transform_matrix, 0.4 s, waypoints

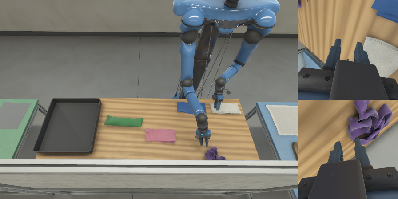R 654 -63 84, 53 23 -82, 29 85 43, 28. L 350 91 95, 62 1 -78, -78 0 -62, 31. Base. Camera 1029 -481 1278, -54 0 -84, -1 100 1
right matrix: -0.794 0.294 0.533 0.654 0.467 0.855 0.225 -0.063 -0.390 0.428 -0.816 0.084; gripper: 0.028
left matrix: 0.006 -0.783 0.622 0.350 -1.000 -0.002 0.007 0.091 -0.004 -0.622 -0.783 0.095; gripper: 0.031
base: 0.000 0.000 0.000

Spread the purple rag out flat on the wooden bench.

right matrix: -0.853 0.148 0.500 0.703 0.305 0.920 0.247 -0.055 -0.424 0.364 -0.830 0.058
left matrix: 0.007 -0.784 0.621 0.350 -1.000 -0.003 0.008 0.091 -0.004 -0.621 -0.784 0.095
